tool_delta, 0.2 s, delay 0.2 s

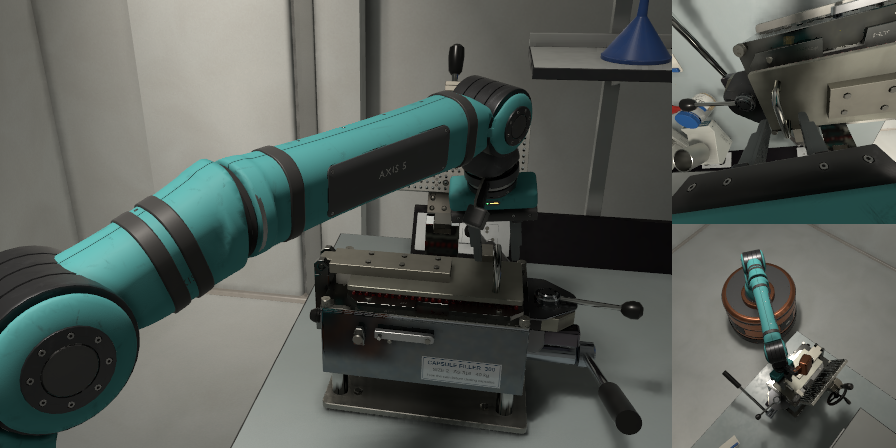R 217 432 854, 17 95 26, -97 12 22, 40. Camera 1435, -1 41 91, 100 2 0

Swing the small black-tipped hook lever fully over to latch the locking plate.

R461530488518477491500
